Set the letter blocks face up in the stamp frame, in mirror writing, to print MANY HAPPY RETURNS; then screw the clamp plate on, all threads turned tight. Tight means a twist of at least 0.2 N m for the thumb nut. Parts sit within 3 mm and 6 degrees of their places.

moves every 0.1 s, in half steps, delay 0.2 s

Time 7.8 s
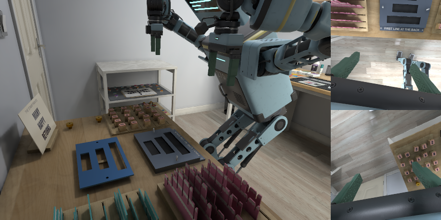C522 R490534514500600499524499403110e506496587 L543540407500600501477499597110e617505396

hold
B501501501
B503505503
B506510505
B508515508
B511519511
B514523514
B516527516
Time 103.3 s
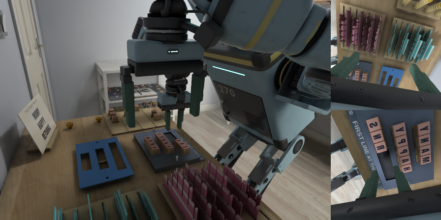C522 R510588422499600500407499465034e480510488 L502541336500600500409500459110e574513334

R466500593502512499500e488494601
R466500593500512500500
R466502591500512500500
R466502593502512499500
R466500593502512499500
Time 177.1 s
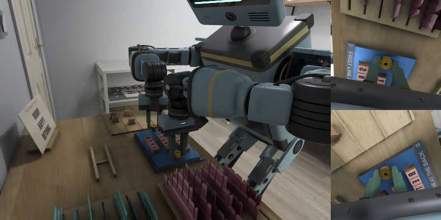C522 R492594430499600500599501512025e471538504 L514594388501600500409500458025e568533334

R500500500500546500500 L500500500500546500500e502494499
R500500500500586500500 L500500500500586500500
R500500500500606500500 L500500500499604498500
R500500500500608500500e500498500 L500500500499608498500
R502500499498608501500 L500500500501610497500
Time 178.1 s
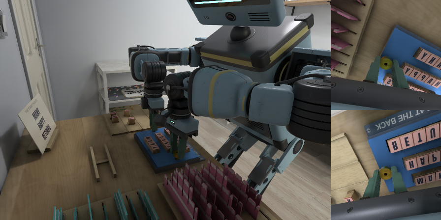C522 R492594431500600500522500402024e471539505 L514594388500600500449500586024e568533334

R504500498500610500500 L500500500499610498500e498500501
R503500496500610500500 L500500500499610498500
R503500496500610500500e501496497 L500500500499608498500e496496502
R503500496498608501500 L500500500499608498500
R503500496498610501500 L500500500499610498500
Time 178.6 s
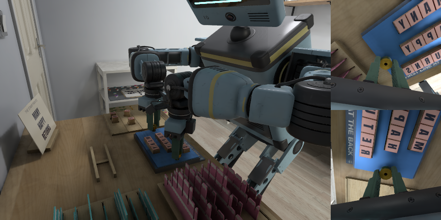C522 R492594431500600500428500430024e471539505 L514594388500600500547500588024e569534333

R501500497498610501500 L500500500499610498500e498500501
R500500496498610501500 L500500500499610498500
R500500496501610502500 L500500500499610498500
R500500496501608502500e501498497 L500500500498610496500e495498503
R500500496499610503500 L500500500498610496500
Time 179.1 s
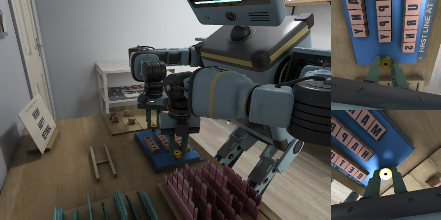C522 R493594431500600500406500535024e471540505 L514594388500600500600500495024e569535333

R498500496499610503500 L500500500499610498500
R498500496498608501500 L500500500499608498500e500498500
R498500496498610501500 L500500500499610498500
R498500496499610503500e500496496 L500500500498610496500
R499500498499610503500 L500500500498608496500
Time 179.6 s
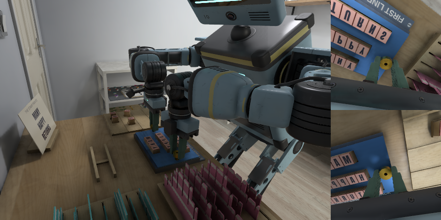C522 R493594431500600500482500598024e471541505 L514594388499600500547500412024e569534333

R499500498501610502500 L500500500498610496500e498496501
R499500498500608500500 L500500500499610498500
R499500498498602501510 L500500500499602498510
R499500498500564500509 L500500500499564498509
R498500501500522500500
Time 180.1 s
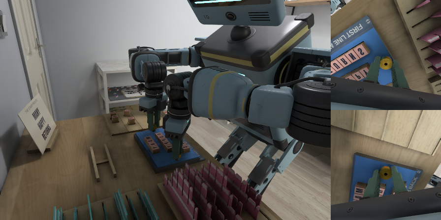C522 R493594431500600500567500574025e471540505 L514594388500600500459500409025e568535334

R500500500500504500500
R501500502500492500500 L500500500500492500500
R500500500500454500500 L500500500500454500500e500494500
R500500500500414500500 L500500500501414502500
R500500500500394500500 L500500500501394502500
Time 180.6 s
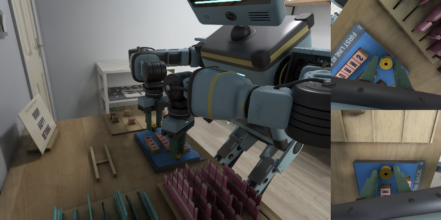C522 R493594430500600499576500565033e471541505 L514594388500600500448500415033e568535334

R500500500500390500500e500492500 L502500499501390502500e500498500
R500500500500392500500 L500500500499392503500
R500500500500390500500 L500500500499392503500
R500500500500390500500 L500500500501390502500e500500500
R500500500500392500500 L500500500501390502500
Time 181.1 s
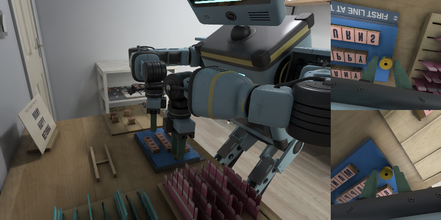C522 R493594431500600500477500597033e471540505 L514594388500600499551500414033e568535334

R500500500500392500500 L500500500501392502500e500494500
R500500500500390500500 L500500500501392502500
R500500500500390500500 L500500500501392502500
R500500500502392499500e500492500 L500500500500390500500e496498502
R500500500502392499500 L500500500500390500500
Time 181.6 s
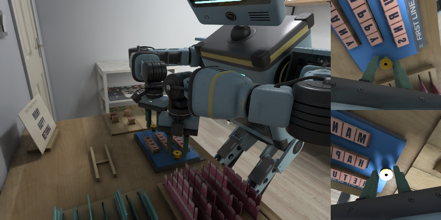C522 R493594430499600499408500540033e471540505 L514594388500600500599500490033e568534334

R500500500499390498500 L500500500501392502500
R500500500499390498500 L500500500501392502500e500498500
R500500500500392500500 L500500500501392502500
R500500500500392500500e499494498 L500500500499390503500e503494501
R500500500500390500500 L500500500499390503500
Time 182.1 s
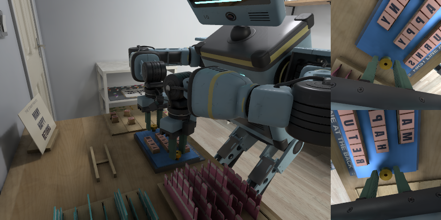C522 R493594430500600499418500443033e471539505 L514594388500600500561500579033e568534334

R500500500500390500500 L498498501501392502500
R500500500500390500500 L500500500501390502500e500498500
R500500500500392500500 L500500500501390502500
R500500500500392500500 L500500500501392502500
R500500500500392500500 L500500500501392502500e500496500
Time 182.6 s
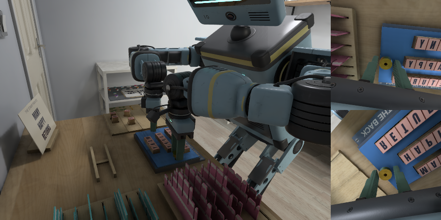C522 R493594430500600499517499402033e471539505 L514594388500600500453500588033e568534334

R500500500500390500500e500494500 L500500500501390502500
R500500500502390499500 L500500500501392502500
R500500500500390500500 L500500500501390502500
R500502500500390500500 L500502500501390502500e500500500
R500500500500398500500 L500500500498398501500
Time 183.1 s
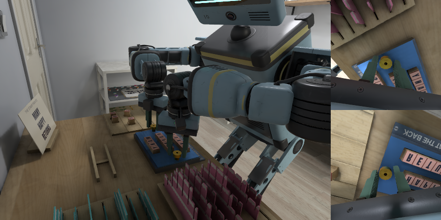C522 R493594430500600500589500455033e471538505 L514594388500600500401500517033e568533334

R500498500500436500500 L500498500500436500500
R500500500500478500500
L500500500500496500500
R500500500
hold
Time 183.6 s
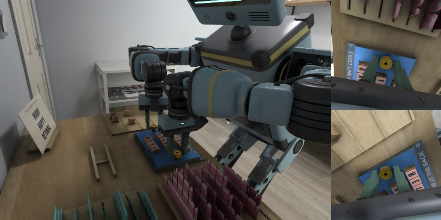C522 R493594430500600499599500512033e471539505 L514594388500600500409500458033e568533334

R500500500500500500481 L500500500500502500481
hold
hold
R500500500
R500500500500508500500 L500500500500506500500
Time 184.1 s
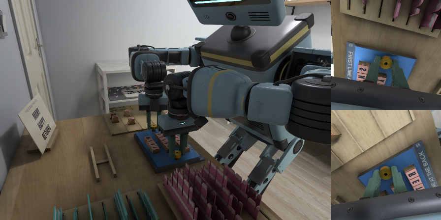C522 R492594430500600499599500512024e471539505 L514594388500600500409500459025e568533334

R500500500500544500500e500494500 L500502500500542500500
R500500500500582500500 L500502500500582500500
R500500500500600500500 L500502500499602498500e500496500
R500500500500604500500 L500502500499604498500
R502500499500604500500 L500502500499604498500
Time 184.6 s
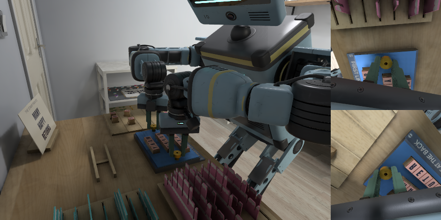C522 R492594430500600499596500471024e471538505 L514594388500600500400500498024e568534334

R502500499500604500500 L500502500499606498500
R502500499500604500500e499496498 L500500500498606496500e497498504
R502500499500604500500 L500500500498604496500
R502500499500606500500 L500500500499604498500
R502500499500606500500 L500500500499604498500e500498500
